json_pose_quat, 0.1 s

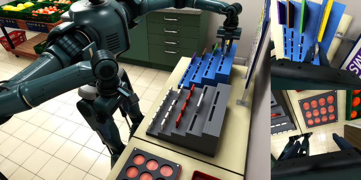R 299 -348 283, 0 0 -100, 0 -100 0, 110. L 530 393 184, 1 -1 -100, 100 0 1, 22. Base. Camera 589 -691 756, -41 66 -63, 89 45 -10
{"right": {"position": [0.299, -0.348, 0.283], "rotation": [0.000, -1.000, 0.000, 0.000], "gripper": 0.110}, "left": {"position": [0.530, 0.393, 0.184], "rotation": [0.006, 0.707, 0.707, -0.002], "gripper": 0.022}, "base": [0.000, 0.000, 0.000]}

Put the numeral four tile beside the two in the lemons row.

{"left": {"position": [0.530, 0.393, 0.199]}}
